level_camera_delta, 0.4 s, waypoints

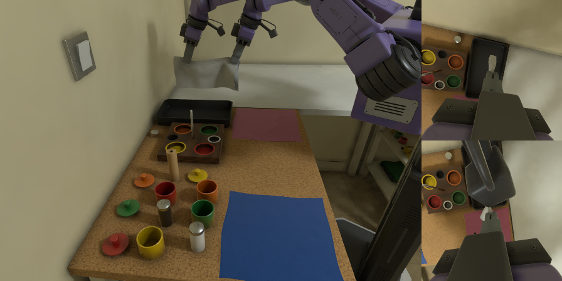R 80 288 975, -33 94 12, 11 -8 99, 2. L -95 288 993, -33 94 12, 12 -9 99, 2. Base. Camera 532, -1 55 84, 100 3 0

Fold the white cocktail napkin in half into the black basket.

R500500500500500500501 L500500500500500500501 B500500500
